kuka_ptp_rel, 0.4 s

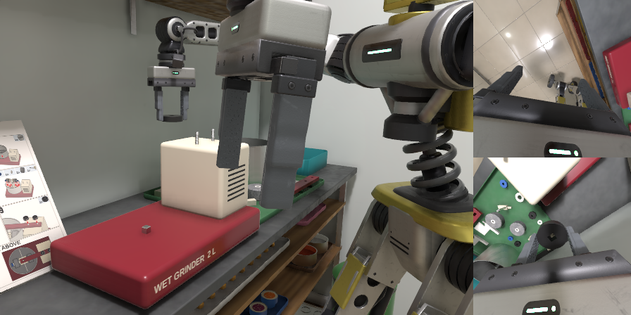R joints 115 59 -113 91 -78 89 -83, 467 -345 263, 0 0 -100, 93 37 0, 54. L joints 96 69 -82 108 -88 98 45, 422 330 280, 10 1 -100, 10 -100 0, 110. Torso joints 417. Base. Camera 488 611 348, -19 -96 -20, -98 19 3

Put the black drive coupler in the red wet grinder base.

R: PTP_REL {A1 -3.02, A2 -15.88, A3 2.05, A4 -4.07, A5 3.32, A6 -2.73, A7 10.03}
R: GRIP(44.5)
